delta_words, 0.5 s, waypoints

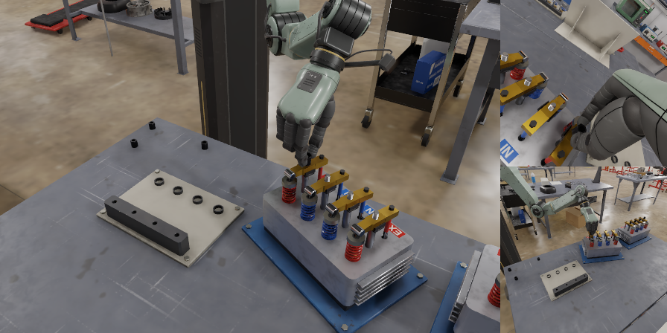R 105 504 694, -1 100 -3, -66 -3 -75, 4, tips 19 39 149, 21 71 151, 8 54 85, -14 50 75. Base. Camera 703, 0 61 79, 100 1 0

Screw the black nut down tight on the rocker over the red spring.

R right 0 tipaway 0 open 2t488500499i511500499m500500500r500500499 B500500500
